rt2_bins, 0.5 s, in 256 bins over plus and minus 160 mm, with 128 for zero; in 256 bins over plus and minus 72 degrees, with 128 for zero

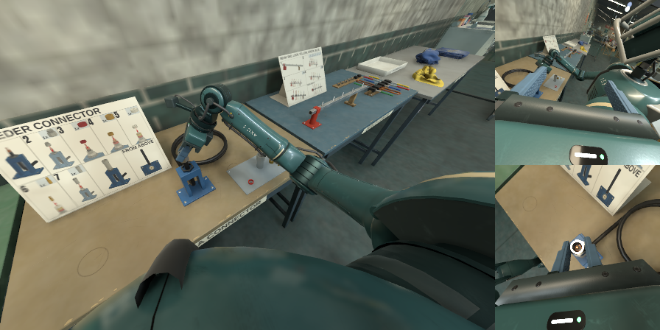R 522 29 194, 14 60 -79, 97 -24 -1, 26. L 168 252 498, 45 -89 -7, -89 -45 9, 110. Base. Head -21 47. Camera 104 -28 536, 64 -24 -73, -35 -94 0

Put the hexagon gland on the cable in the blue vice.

0 128 128 122 128 128 128 255 128 128 128 128 128 128 0 128 128 128 128 128
